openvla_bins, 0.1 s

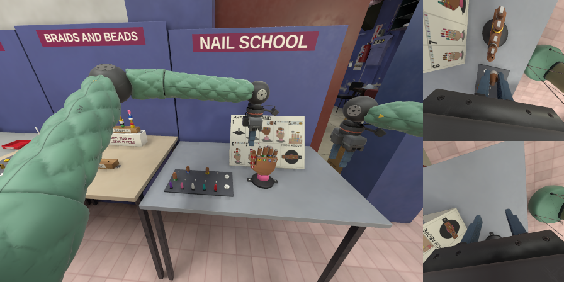R 513 77 615, 0 90 44, -11 44 -89, 53. L 175 4 668, 0 90 44, -9 44 -90, 16. Camera 521, 0 -90 -44

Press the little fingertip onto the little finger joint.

128 128 128 128 128 128 122 146 122 126 127 126 127 0
